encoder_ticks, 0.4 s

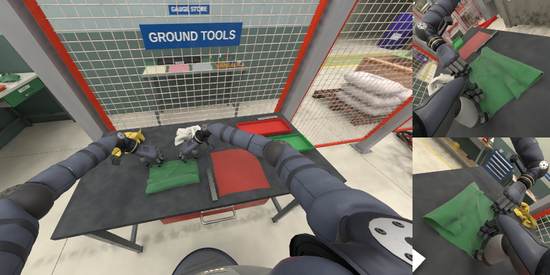R joints 60 22 -72 62 97 -62 -65, 578 -49 866, 0 2 -100, -2 100 2, 28, tips 15 25 125, 21 68 126, 4 68 126, -12 69 122, -28 71 109. L joints 66 27 -82 52 115 -68 -87, 592 136 865, 0 -3 -100, 16 99 -3, 27, tips 15 -26 124, 21 -68 126, 4 -68 125, -13 -68 122, -28 -70 110. Torso joints 765. Base. Head -15 45. Camera 128 -21 1479, 68 -18 -71, -26 -97 0
2727,2296,1227,2755,3149,1347,1313,28,15,25,125,21,68,126,4,68,126,-12,69,122,-28,71,109,2799,2353,1116,2645,3353,1280,1061,27,15,-26,124,21,-68,126,4,-68,125,-13,-68,122,-28,-70,110,765,0,0,2048,1878,2560

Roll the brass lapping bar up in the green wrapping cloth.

2726,2290,1226,2746,3150,1347,1308,18,15,31,125,21,63,126,4,63,126,-12,63,122,-28,66,109,2797,2349,1116,2639,3353,1280,1059,20,15,-30,124,21,-63,126,4,-64,125,-13,-63,122,-28,-65,110,765,0,0,2048,1879,2561
